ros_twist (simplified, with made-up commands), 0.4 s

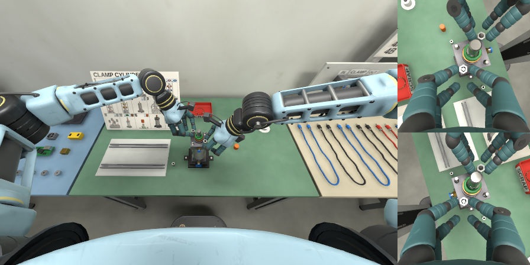R 383 -43 191, 13 43 -90, 95 -30 0, 17, tips 18 -17 131, 19 16 131, -19 15 131, -19 -15 131. L 442 42 190, -13 -42 -90, -95 30 0, 16, tips 18 16 131, 19 -16 131, -19 -15 131, -19 14 131. Base. Head 0 54. Camera 126 0 620, 58 0 -81, 0 -100 0

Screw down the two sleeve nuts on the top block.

right_twist: {linear: {x: 0.001, y: 0.000, z: 0.000}, angular: {x: 0.00, y: 0.00, z: 0.00}}
right_gripper: {position: 0.010}
right_thumb: {thumb_x: 0.002, thumb_y: 0.002, thumb_z: 0.000}
right_index: {index_x: 0.000, index_y: -0.003, index_z: 0.000}
right_middle: {middle_x: 0.000, middle_y: -0.005, middle_z: 0.000}
right_ring: {ring_x: 0.000, ring_y: 0.005, ring_z: 0.000}
left_twist: {linear: {x: -0.001, y: 0.000, z: -0.002}, angular: {x: 0.00, y: 0.00, z: 0.00}}
left_gripper: {position: 0.000}
left_thumb: {thumb_x: 0.000, thumb_y: -0.016, thumb_z: -0.006}
left_index: {index_x: 0.000, index_y: 0.027, index_z: -0.012}
left_middle: {middle_x: 0.000, middle_y: 0.028, middle_z: -0.011}
left_ring: {ring_x: 0.000, ring_y: -0.028, ring_z: -0.014}
cmd_vel: {linear: {x: 0.000, y: 0.000}, angular: {z: 0.000}}
head: {pan: 0.00, tilt: 0.00}
